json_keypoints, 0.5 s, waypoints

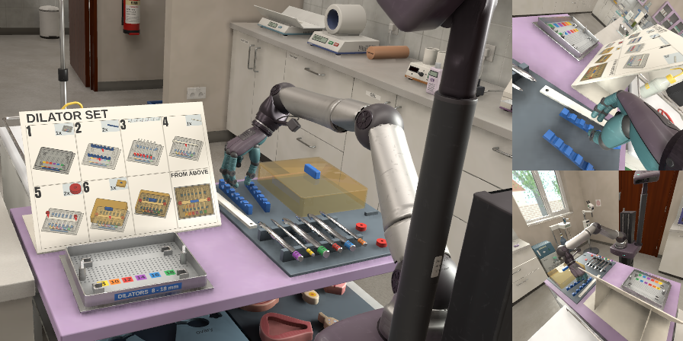R 683 36 70, 0 0 -100, 3 100 0, 21, tips 15 29 124, 24 64 125, 6 65 125, -10 40 66, -22 39 59. Base. Camera -605 758 679, 80 -47 -36, -48 -87 8
{"arm": {"points": [683.3, 36.9, 190.0, 682.4, 16.1, 70.1, 683.5, 56.8, 70.0], "thumb": [14.9, 28.9, 124.5], "index": [24.0, 64.3, 125.0], "middle": [6.0, 64.8, 125.5], "ring": [-10.1, 40.4, 66.3], "little": [-21.6, 39.4, 59.5]}, "base": [0.0, 0.0, 0.000]}

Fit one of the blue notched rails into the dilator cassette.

{"arm": {"points": [691.3, 38.0, 188.3, 695.5, 16.4, 68.6, 696.7, 57.2, 68.3], "thumb": [14.6, 28.8, 124.2], "index": [24.0, 64.4, 125.1], "middle": [5.9, 64.9, 125.5], "little": [-20.8, 38.7, 59.3]}, "base": [-0.4, -0.3, 0.000]}
